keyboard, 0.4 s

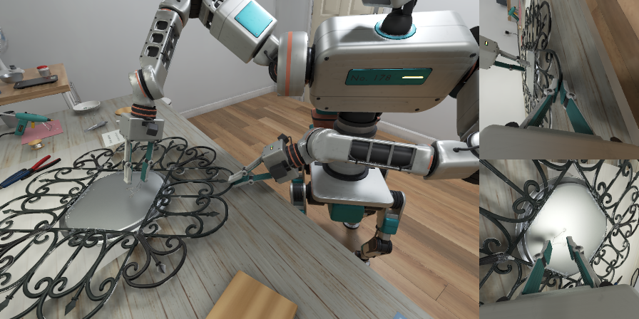R -330 417 539, -29 91 -30, -63 -42 -66, 37. L -41 450 533, -86 50 12, 49 87 -11, 7. Camera 479, -4 57 82, 100 6 0

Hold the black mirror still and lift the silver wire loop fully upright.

R> a5 r4 s6 x1 L> x6
